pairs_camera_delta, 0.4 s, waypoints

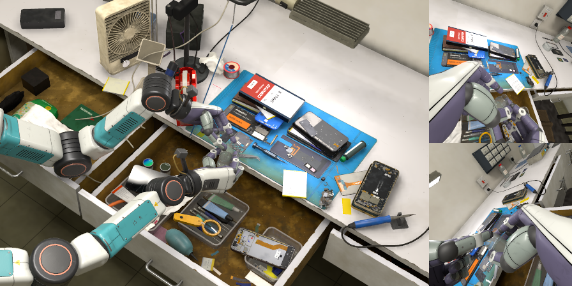R 33 31 1791, 22 -52 82, 95 30 -7, 27, tips 16 24 122, 22 66 123, 4 66 123, -13 65 119, -28 62 108. L 32 -3 1777, 54 84 2, -52 36 -77, 11, tips 15 -26 122, 15 -72 123, 7 -32 74, -8 -29 67, -18 -32 59. Camera 1521, 5 -64 -77

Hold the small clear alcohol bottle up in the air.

R: position x=+0 y=+0 z=+0 grip=-15 thumb thumb_x=+2 thumb_y=+33 thumb_z=-13 index index_x=-1 index_y=-20 index_z=-6 middle middle_x=+0 middle_y=-9 middle_z=-3 ring ring_x=+1 ring_y=-5 ring_z=-1 | L: position x=-10 y=-32 z=-8 rotation rx=+0.0 ry=+0.0 rz=+0.0 grip=+9 thumb thumb_x=+0 thumb_y=+6 thumb_z=-1 index index_x=+0 index_y=-3 index_z=+0 middle middle_x=+0 middle_y=-2 middle_z=+10 ring ring_x=+0 ring_y=-2 ring_z=+9 little little_x=+0 little_y=+0 little_z=+10
